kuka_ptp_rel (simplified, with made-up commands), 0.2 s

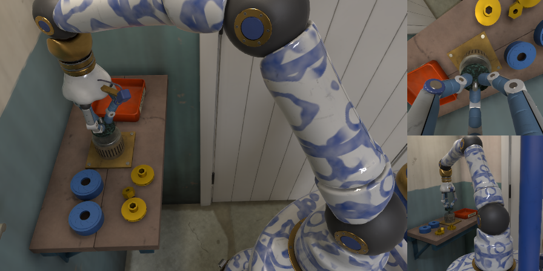R joints 58 34 16 77 -10 71 -54, 416 -390 109, -1 0 -100, 98 22 -1, 11, tips 0 -13 146, 12 7 146, -12 7 146. Torso joints 495. Base. Camera 363 114 632, -21 -59 -78, -94 33 1

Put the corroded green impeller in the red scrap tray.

PTP_REL {A1 -0.03, A2 -0.90, A3 0.02, A4 -4.14, A5 0.66, A6 4.92, A7 -0.50}
GRIP(10.9)
SET_thumb({thumb_x 0.0, thumb_y 3.9, thumb_z -3.3})
SET_index({index_x -3.8, index_y -2.1, index_z -4.9})
SET_middle({middle_x 4.5, middle_y -2.1, middle_z -4.5})
